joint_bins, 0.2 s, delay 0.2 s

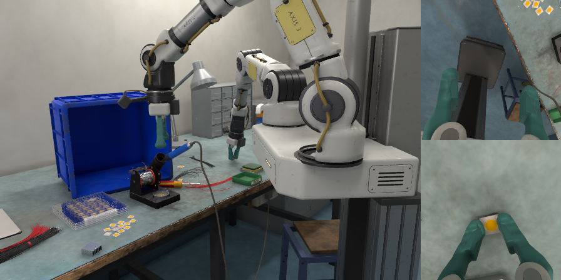R joints 76 68 -7 74 22 32 -50, 160 -681 30, 11 -12 -99, -72 -70 0, 16. L joints -26 18 2 108 -1 54 29, 402 -9 272, 0 0 -100, 0 -100 0, 72. Torso joints 686. Camera 313 835 465, -3 -97 -23, -100 4 -2

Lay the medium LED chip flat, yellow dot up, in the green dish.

123 109 134 168 131 106 128 53 128 128 128 128 128 128 128 255 128
